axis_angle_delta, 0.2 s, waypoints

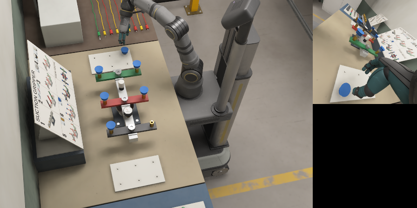R 351 -228 956, 0 1 -100, 54 84 1, 49, tips 13 8 105, 20 70 106, 6 70 105. Base. Camera 602 1211 2491, -17 -54 -82, -97 23 5

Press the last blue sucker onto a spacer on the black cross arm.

position: 0.1 -1.1 -4.9; rotation: -0.06 0.01 -1.00 7.2; gripper: 5.0; thumb: 0.0 0.0 0.0; index: 0.0 0.0 0.0; middle: 0.0 0.0 0.0
base: 0.0 0.0 0.0
